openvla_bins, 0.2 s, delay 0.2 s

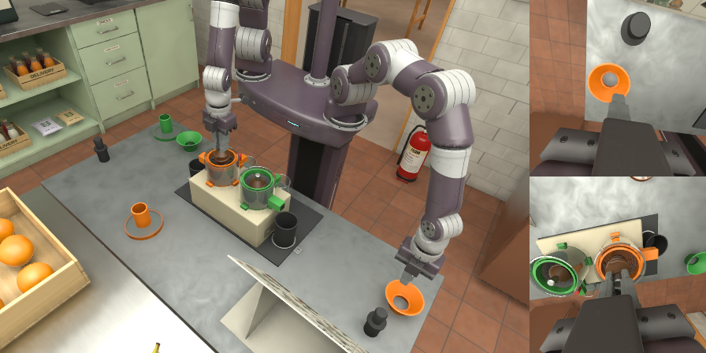R -134 -95 1038, -4 72 69, -78 -46 43, 15. L 369 265 878, -5 73 69, -77 -46 44, 0. Base. Camera 903, 4 -73 -68

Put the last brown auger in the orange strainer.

128 128 128 128 128 128 0 131 135 133 128 127 128 0 128 128 128
